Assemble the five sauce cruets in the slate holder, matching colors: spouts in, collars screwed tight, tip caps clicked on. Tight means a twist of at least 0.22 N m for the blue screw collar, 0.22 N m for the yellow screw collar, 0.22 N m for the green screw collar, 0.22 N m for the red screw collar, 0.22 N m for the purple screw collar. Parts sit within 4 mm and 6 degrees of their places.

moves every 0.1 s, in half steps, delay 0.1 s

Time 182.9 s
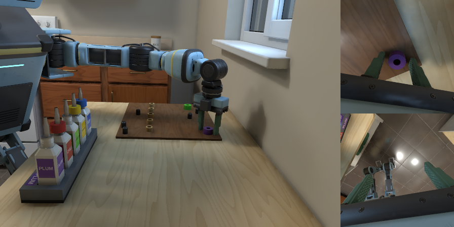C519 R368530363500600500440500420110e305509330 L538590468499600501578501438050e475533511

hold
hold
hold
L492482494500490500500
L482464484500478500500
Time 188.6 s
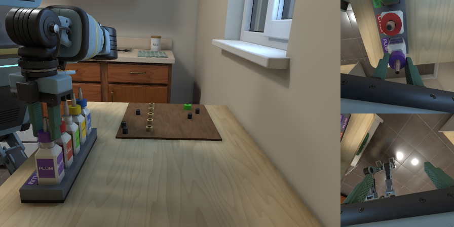C519 R368530363500600500440500420110e305509330 L439560379499600501595501470033e451517453

L502506499500618500500e501504502
L500506500500618500500
L500506500500620500500
L502506499500620500500e501502502
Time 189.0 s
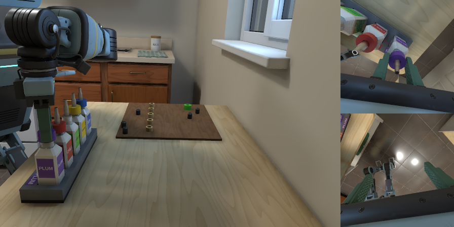C519 R368530363500600500440500420110e305509330 L439560379500600501527501404033e451518453

L502506499500618500500
L500506500500618500500
L500506500500608500500
L500506500500568500500
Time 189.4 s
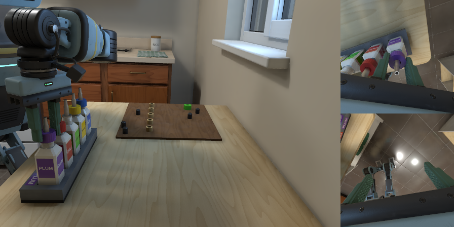C519 R368530363500600500440500420110e305508330 L439560379500600500452501412033e451519453

L500506500500526500500
hold
hold
L503506500500500500511
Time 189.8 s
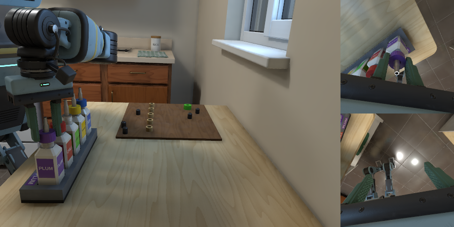C519 R368530363500600500440500420110e305508330 L439560379500600500428500431033e451520453

hold
L500504500
hold
L500498500500492500500
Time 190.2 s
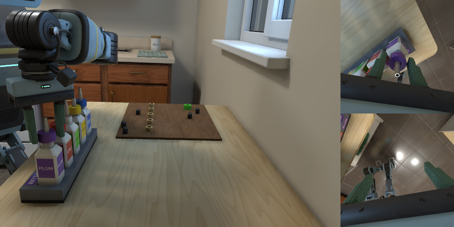C519 R368530363500600500440500420110e305508330 L440561379500600500428500431044e451520453

L500498500500452500500e499492498
L500498500500410500500
L500500500500390500500e499494498
L500500500501384502500
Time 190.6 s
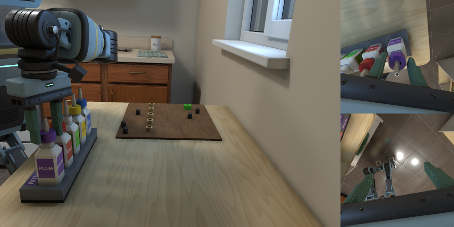C519 R368530363500600500440500420110e305509330 L439560379500600500466501406044e451519453

L500500500501382502500
L500500500500382500500e501492504
L501500502500382500500
L501498502500382500500
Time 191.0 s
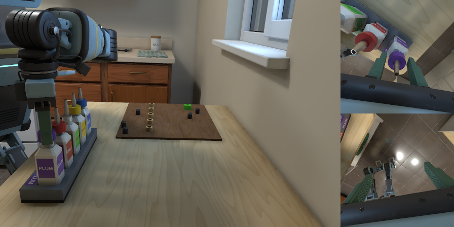C519 R368530363500600500440500420110e305508330 L440560379500600501551501414044e451518453

L500500500500382500500e501496502
L499498498500384500500
L498498501500384500500
Re500500500 L498500501501382502500e500492503
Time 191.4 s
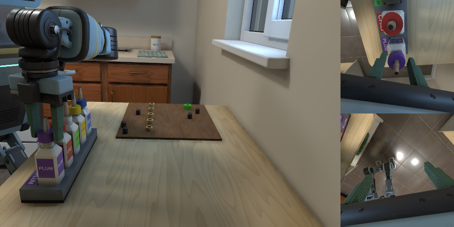C519 R368530363500600500440500420110e305508330 L439560379500600500599500485044e451517454

L500500500501382502500
L500500500500384500500
L500500500500384500500e500494500
L500500500500382500500
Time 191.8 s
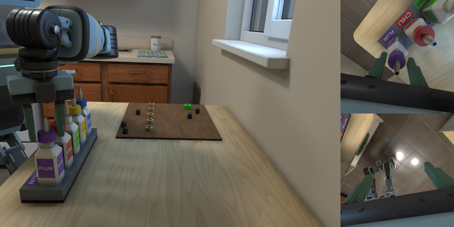C519 R368530363500600500440500420110e305508330 L439560379499600501582500558044e451516454

L500498500500382500500e498486501
L500500500500382500500
L502498499500382500500
L500500500500384500500e498492501
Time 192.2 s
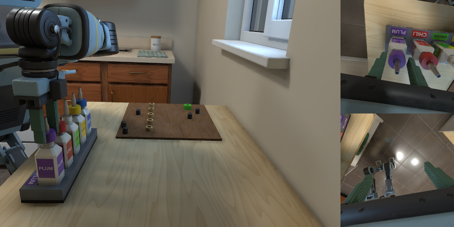C519 R368530363500600500440500420110e305508330 L439560379500600500495500600044e451514454

L499500498500384500500
L500498500498392501500
L500500500498434501500
L500500500500476500500
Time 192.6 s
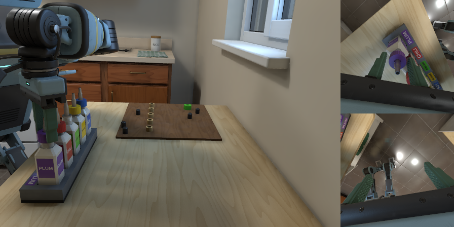C519 R368530363500600500440500420110e305509330 L439560379499600500425500566044e451513455

hold
hold
L500500500500502500475
hold
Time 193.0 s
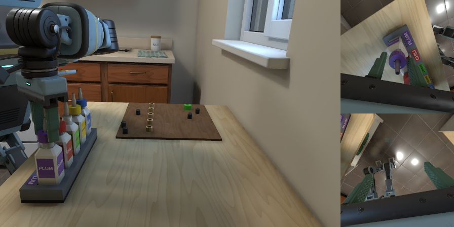C519 R368530363500600500440500420110e305509330 L439560379500600500422500562044e450513455

hold
hold
L500500500500508500500
L500500500500548500500e500500500
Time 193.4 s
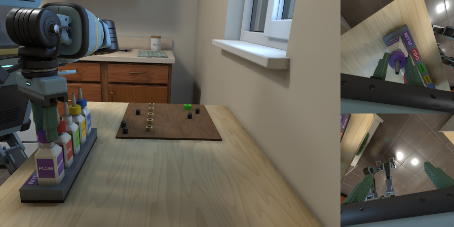C519 R368530363500600500440500420110e305509330 L439560379500600500422500563033e450513455

L500502500500592500500
L502502499500612500500e500504500
L502502499500616500500
L502502499500616500500
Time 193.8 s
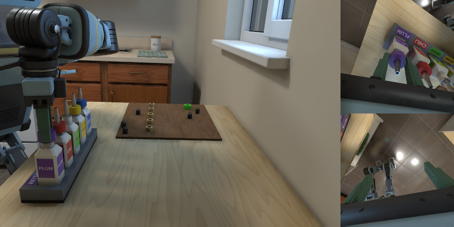C519 R368530363500600500440500420110e305508330 L439560379499600500479500598033e451513454

L502502499499616498500
L502502499499618498500e500504500
L502502499499618498500
L502502499500618500500
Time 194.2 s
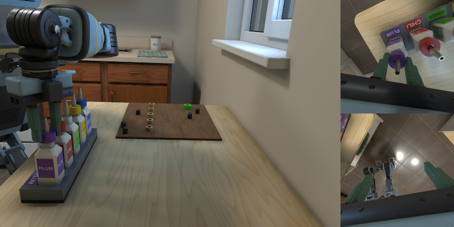C519 R368530363500600500440500420110e305509330 L439560379499600500553500585033e451515454

L500502500500618500500e500506500
L500502500499618498500
L500502500499618498500
L502502499500618500500e500504497
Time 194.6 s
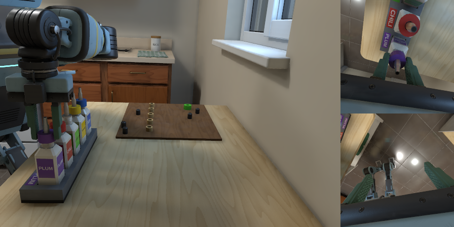C519 R368530363500600500440500420110e305509330 L439560379499600501599501512033e451517454

L502502499500616500500
L500502500499616498500
L500502500499618498500e503500503
L500502500499618498500
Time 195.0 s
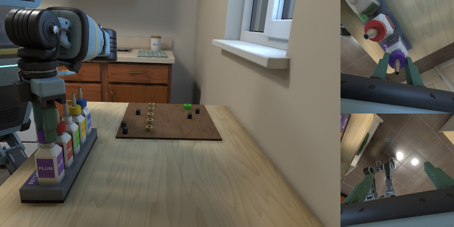C519 R368530363500600500440500420110e305509330 L439560379500600501565501424033e451518453

L502502499498618501500
L502504499498618501500
L500504500499618498500e502502499
L500504500499616498500
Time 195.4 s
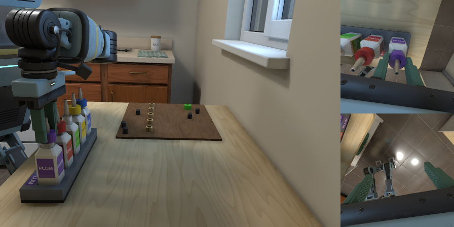C519 R368530363500600500440500420110e305509330 L439560379500600501482501402033e451519453

L502504499498608501500
L502504499498568501500
hold
hold
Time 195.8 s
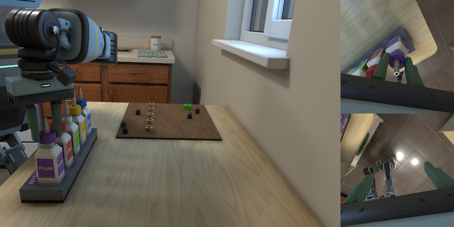C519 R368530363500600500440500420110e305509330 L439560379500600501428500431033e451520453

hold
L500504500500500500511
hold
hold
hold
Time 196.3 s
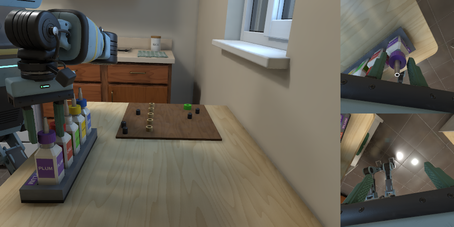C519 R368530363500600500440500420110e305509330 L439561379500600501427501431044e451520453

L500498500498474501500e501490502
L499498498500428500500
L499498498500394500500
L499502498500384500500
